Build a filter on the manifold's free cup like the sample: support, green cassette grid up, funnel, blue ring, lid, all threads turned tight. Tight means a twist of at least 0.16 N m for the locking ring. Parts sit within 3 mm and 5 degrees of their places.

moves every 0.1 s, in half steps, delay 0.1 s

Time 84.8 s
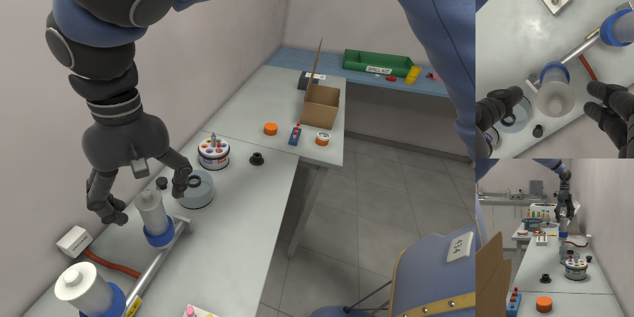C541 R464582316498600501412499453081t500447677i515550678m485551678e560477373

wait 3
R502494498
R500474498498500498500
R504452500498500496500
R532440506
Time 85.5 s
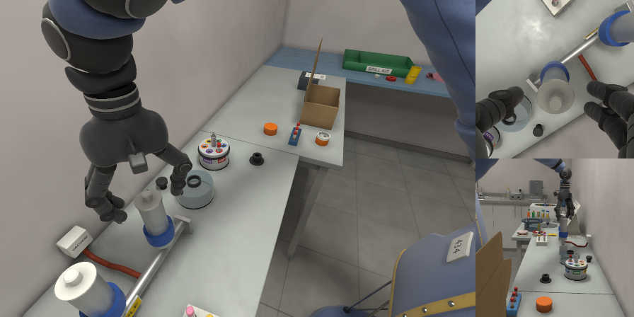C541 R464579316499600500412499453080t500448676i515550678m485551678e561477373

R563446515500500498500
R588458527e565470551
R598472533e571476560
R600482531e570484564
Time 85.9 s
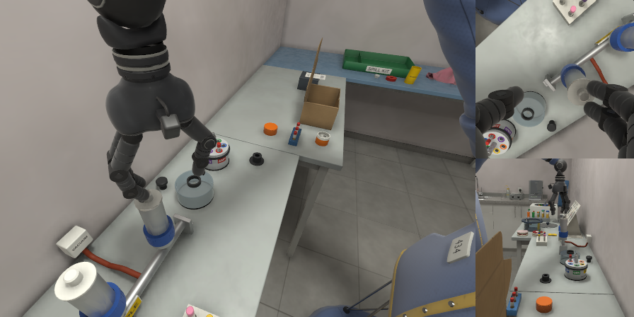C541 R478570321500600500412500453080t500448676i515550678m485551678e571471378

R596488529e565490563
R581492524e555494551
R561494515
R532496506
